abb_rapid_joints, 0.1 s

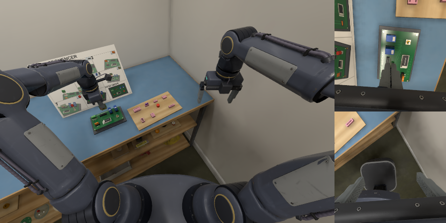R joints -9 9 10 95 -21 83 22, 403 -190 252, 0 0 -100, 0 -100 0, 110. L joints 11 28 0 87 -22 64 -62, 495 338 107, 0 0 -100, -87 -48 0, 0. Torso joints 446. Camera 46 0 651, 60 0 -80, -1 -100 0
T_ROB_R: MoveAbsJ [-8.8,9.4,9.7,94.8,-20.7,83.0,22.3], vmax, fine, tool0;
T_ROB_R: g_MoveTo 110.0;
T_ROB_L: MoveAbsJ [11.0,27.5,0.4,86.7,-22.3,63.6,-62.1], vmax, fine, tool0;
T_ROB_L: g_MoveTo 0.4;
Set_torso [446.1];

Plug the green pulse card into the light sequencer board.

T_ROB_L: MoveAbsJ [13.4,27.6,-0.1,86.6,-22.2,62.6,-64.9], vmax, fine, tool0;
T_ROB_L: g_MoveTo 0.0;
